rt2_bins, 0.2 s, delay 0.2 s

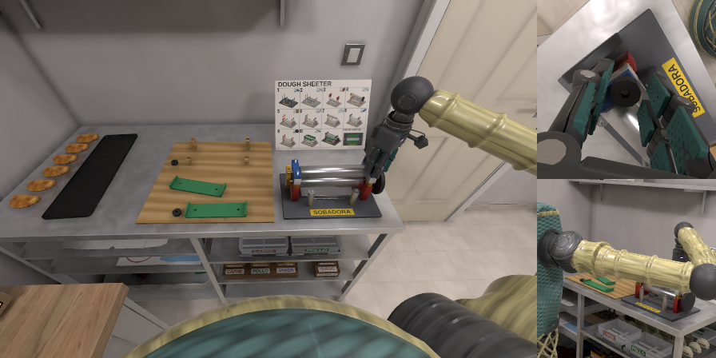R 497 -517 1031, 0 0 -100, -34 94 0, 37. Base. Head -19 45. Camera 127 -27 1493, 66 -23 -71, -32 -95 0

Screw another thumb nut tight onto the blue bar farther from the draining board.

0 128 128 128 128 128 52 211 128 128 128 128 128
